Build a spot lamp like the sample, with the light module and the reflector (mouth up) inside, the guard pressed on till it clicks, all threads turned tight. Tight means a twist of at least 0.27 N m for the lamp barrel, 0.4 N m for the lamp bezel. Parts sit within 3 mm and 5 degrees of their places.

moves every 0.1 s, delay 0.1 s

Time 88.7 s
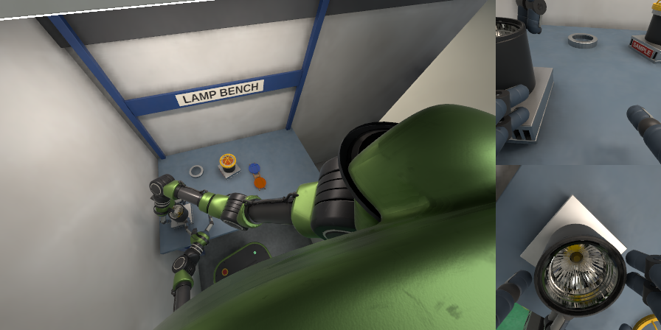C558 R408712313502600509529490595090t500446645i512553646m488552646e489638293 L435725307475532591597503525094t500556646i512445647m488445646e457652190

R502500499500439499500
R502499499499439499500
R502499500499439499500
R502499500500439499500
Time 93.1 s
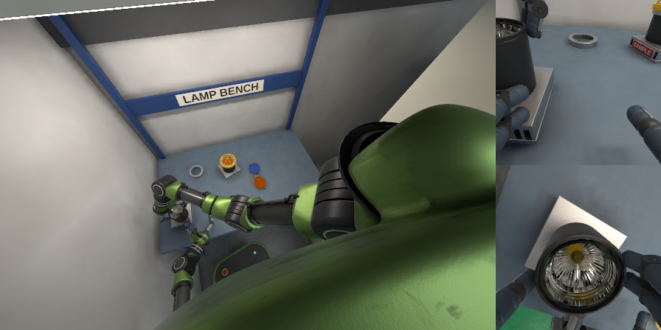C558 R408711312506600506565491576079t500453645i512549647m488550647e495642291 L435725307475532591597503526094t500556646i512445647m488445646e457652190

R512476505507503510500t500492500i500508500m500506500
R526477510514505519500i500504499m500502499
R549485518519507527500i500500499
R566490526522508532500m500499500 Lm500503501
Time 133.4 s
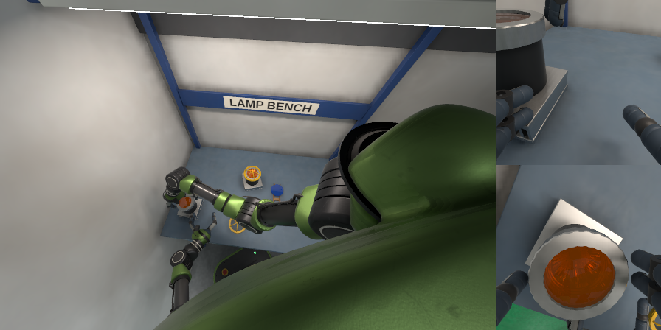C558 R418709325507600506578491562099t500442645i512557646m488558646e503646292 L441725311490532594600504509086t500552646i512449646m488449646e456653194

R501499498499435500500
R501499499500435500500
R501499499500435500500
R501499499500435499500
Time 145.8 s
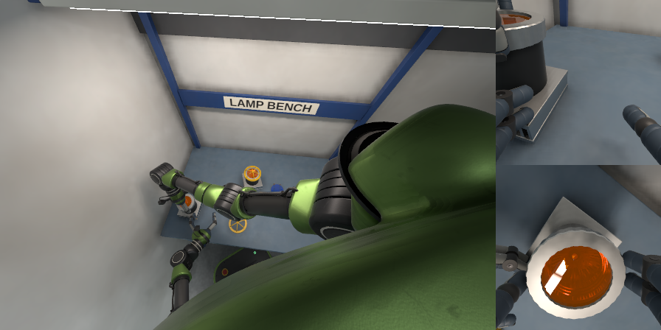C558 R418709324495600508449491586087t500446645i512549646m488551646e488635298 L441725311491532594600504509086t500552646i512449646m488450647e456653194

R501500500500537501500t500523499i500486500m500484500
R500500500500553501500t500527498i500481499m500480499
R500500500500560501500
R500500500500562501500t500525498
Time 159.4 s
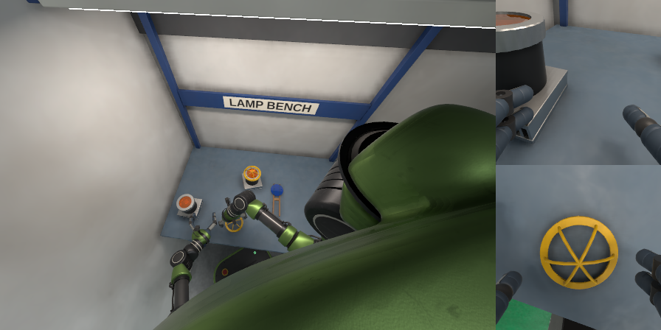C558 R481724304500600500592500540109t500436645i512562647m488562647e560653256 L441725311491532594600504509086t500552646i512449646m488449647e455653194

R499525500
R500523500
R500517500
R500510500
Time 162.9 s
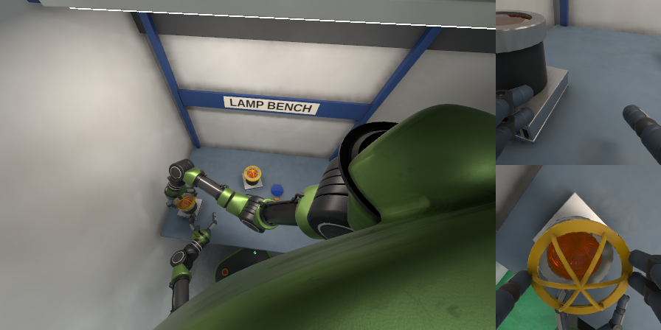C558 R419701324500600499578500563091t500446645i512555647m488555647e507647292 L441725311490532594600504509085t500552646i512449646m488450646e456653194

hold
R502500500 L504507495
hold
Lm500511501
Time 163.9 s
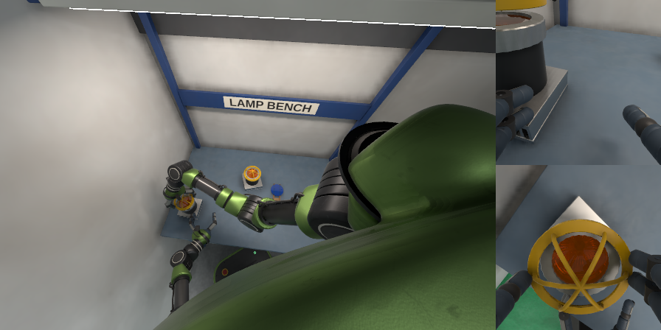C558 R418702324499600500578500563091t500446645i512555647m488555647e507648292 L441725311490532594600504509086t500552646i512449646m488449647e456653194

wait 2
R501501499
R501503499501500500500
R501505499
R501505499
R501505499
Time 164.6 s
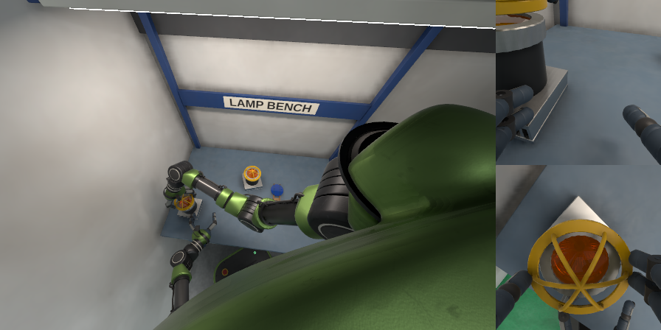C558 R418703324500600501578500563091t500446645i512555647m488555647e507648292 L441725311490532594600504509086t500552646i512449646m488449647e456653194

R501506499
R501507500
R501507500 Lm500509500
R501505500
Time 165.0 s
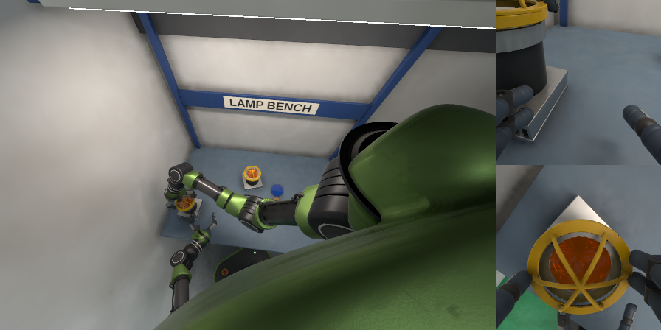C558 R418705324500600501578500563091t500446645i512555647m488555647e507648292 L441725311490532594600504509086t500552646i512449646m488449647e456653194

R501503500
R501503500
R501503500
R500503499
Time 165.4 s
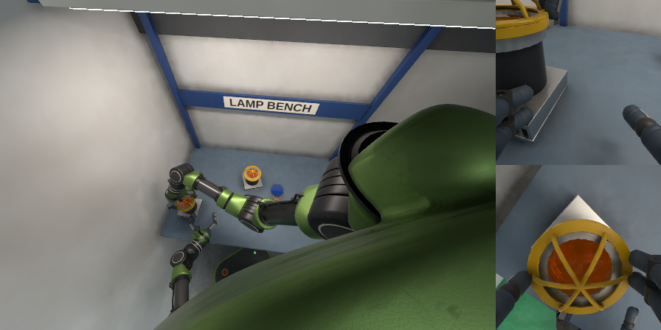C558 R418707324499600501578500563091t500446645i512555647m488555647e507648292 L441725311490532594600504509086t500552646i512449646m488449647e456653194

R501503499
hold
R501500500
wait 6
R501501499t500527499i500478500m500478500
R501504499t500535496i500472499m500472499
R501507499i500471498m500471498
R501510500t500535495
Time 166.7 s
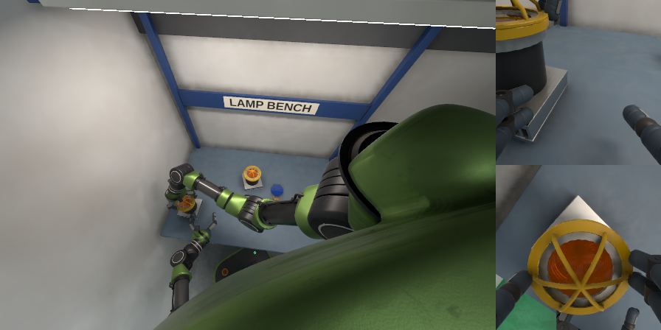C558 R418707324499600501578500563090t500447645i512555647m488555647e507648292 L441725311491532594600504509086t500552646i512449646m488449647e456653194

R501513500i500470498m500470498
R502516500
R502518500
hold
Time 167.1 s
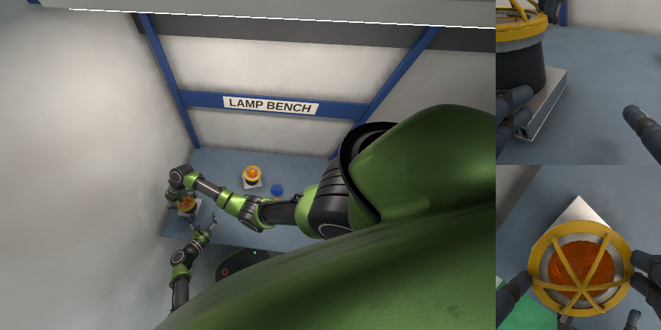C558 R417708325499600501578500563091t500448645i512555646m488556646e506648293 L441725311491532594600504508086t500552646i512449646m488448647e455653195

R502516500i500471499m500470499 L502508496
hold
hold
R502507500t500526499i500477501m500477501 L503500495497499495500
R503499500t500509500i500492501m500492501 L503492492494498495500m500511500
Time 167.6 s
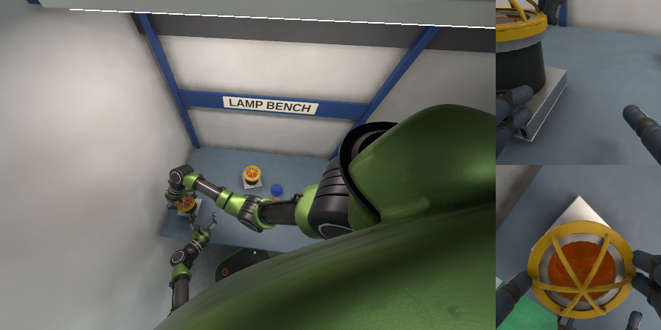C558 R417708325499600502578500563091t500448644i512556646m488556645e505648293 L440725312491532594600504508086t500552646i512449646m488448647e455653195

R502498500t500499500i500501500m500501500 L505486481485496493500
R502497500t500498500i500502500m500502500 L505481472477494493500
R502489500t500497500i500504500m500504500 L505482466472493493500m500495500
R503478499501500501500t500497500i500504500m500504500 L504485466471492495500m500492500
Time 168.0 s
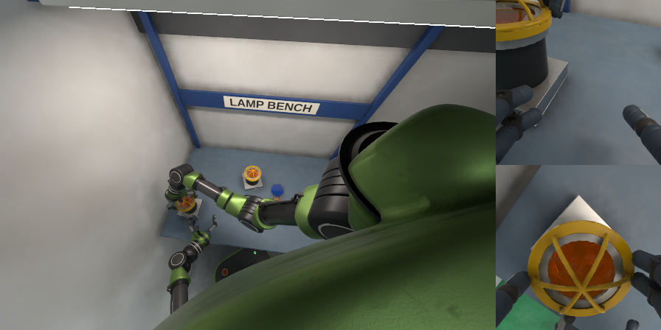C558 R419707323500600501578500563095t500445644i512558646m488558646e508648291 L443721303490550586599499512081t500552646i512449646m488458647e460649182

R509468499504500504500t500488500i500509500m500509500 L502490473475492496500m500492500
R518465500508500507500t500490501i500505501m500505501 L500493482481493498500m500495500
R543471502514499512500t500493501i500502501m500502501 L500497491489495499500
R567479503519499517500t500499501
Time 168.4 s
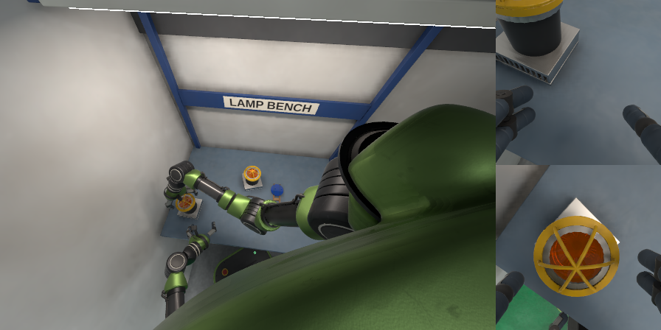C558 R422697324494600507578500563113t500435645i512565646m488565646e516652287 L443718295486572567598500521085t500552646i512449646m488450647e459646177

R586488503523498520500 L502500498498499500500
R592493504524498521500
R590498504524498520500
R581502504523499518500 L500500500
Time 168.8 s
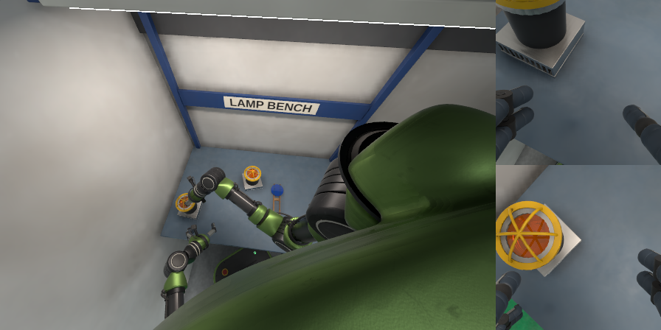C558 R449692326471590531576502565112t500435645i512564647m488564647e550656265 L443718294485575565597500523086t500552646i512449646m488449647e458646176

R563504503520499515500
R544504502516500512500
R524503501510500508500
hold
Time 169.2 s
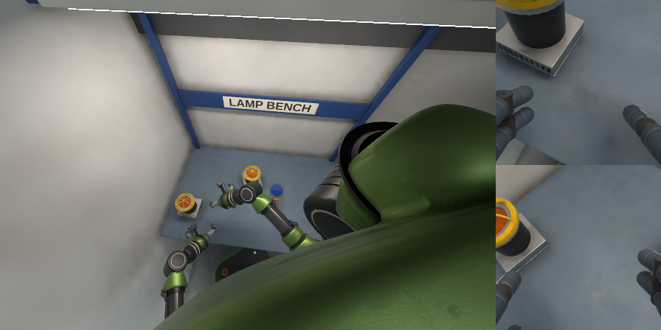C558 R469693328456575550575501566112t500435645i512564647m488564647e564650246 L442718294485574565597500523086t500552646i512449646m488449647e458646177

hold
hold
hold
hold
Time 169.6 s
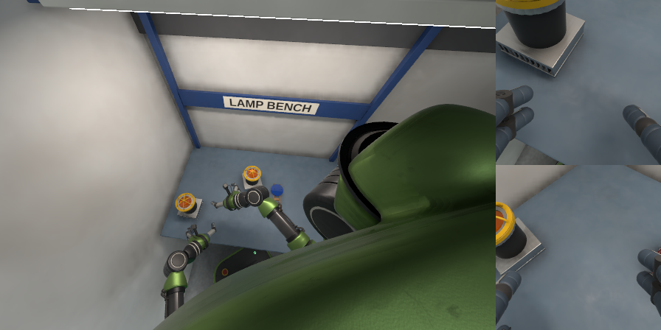C558 R471693328454572552575501566112t500435645i512564647m488564647e564650244 L443718294485574565597500523086t500552646i512449646m488449647e458646177

hold
L501501500
R499500500
L501501501
hold
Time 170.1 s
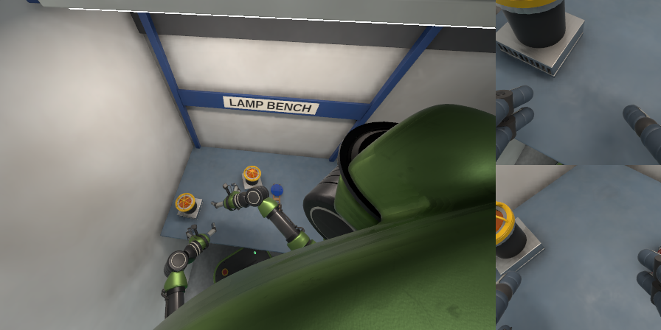C558 R470693328454573552575501566112t500435645i512564647m488564647e564650245 L443718294485574565597500523086t500552646i512449646m488449647e458646177

hold
hold
hold
hold
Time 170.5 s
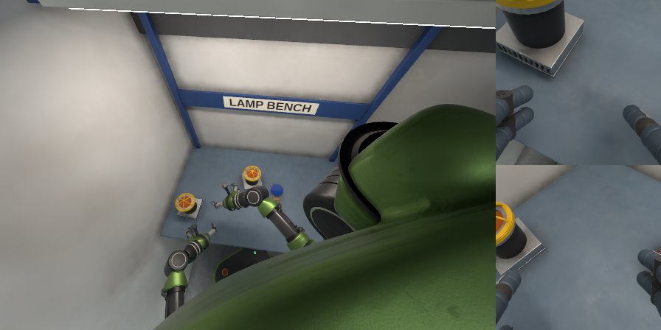C558 R470693328454573551575501566112t500435645i512564647m488564647e564650245 L443718294485574565597500523086t500552646i512449646m488449647e458646177

hold
hold
hold
hold
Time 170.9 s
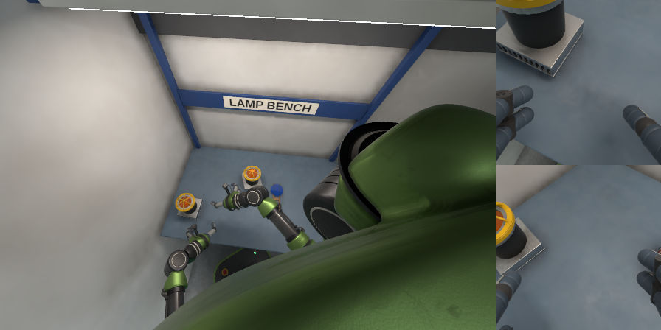C558 R470693328454573551575501566112t500435645i512564647m488564647e564650245 L443718294485574565597500523086t500552646i512449646m488449647e458646177

done
